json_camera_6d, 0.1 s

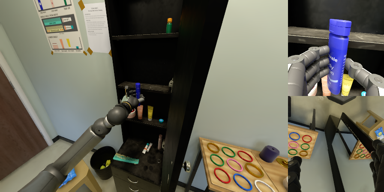R 298 151 129, -24 71 66, -97 -11 -23, 126, tips 0 -75 145, 23 74 147, 0 74 147, -23 74 147. L -41 -3 609, 30 -36 88, 95 12 -28, 24, tips 0 23 145, 23 -20 147, 0 -20 147, -23 -19 147. Base. Head 17 25. Camera 817, 0 -91 -43
{"right": {"position": [0.298, 0.151, 0.129], "rotation": [0.093, 0.693, -0.715, -0.967, -0.107, -0.230], "gripper": 0.126, "thumb": [0.000, -0.075, 0.145], "index": [0.023, 0.074, 0.147], "middle": [0.000, 0.074, 0.147], "ring": [-0.023, 0.074, 0.147]}, "left": {"position": [-0.041, -0.003, 0.609], "rotation": [0.007, -0.924, -0.383, 0.954, 0.121, -0.276], "gripper": 0.024, "thumb": [0.000, 0.023, 0.145], "index": [0.023, -0.020, 0.147], "middle": [0.000, -0.020, 0.147], "ring": [-0.023, -0.019, 0.147]}, "base": [0.000, 0.000, 0.000], "head": [0.302, 0.437]}

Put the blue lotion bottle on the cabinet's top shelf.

{"right": {"position": [0.298, 0.151, 0.128], "rotation": [0.093, 0.694, -0.714, -0.967, -0.109, -0.231], "gripper": 0.126, "thumb": [0.000, -0.075, 0.145], "index": [0.023, 0.074, 0.147], "middle": [0.000, 0.074, 0.147], "ring": [-0.023, 0.074, 0.147]}, "left": {"position": [-0.051, -0.053, 0.591], "rotation": [0.002, -0.924, -0.381, 0.980, 0.078, -0.184], "gripper": 0.009, "thumb": [0.000, 0.010, 0.140], "index": [0.023, -0.012, 0.145], "middle": [0.000, -0.013, 0.144], "ring": [-0.023, -0.012, 0.145]}, "base": [0.000, 0.000, 0.000], "head": [0.302, 0.437]}
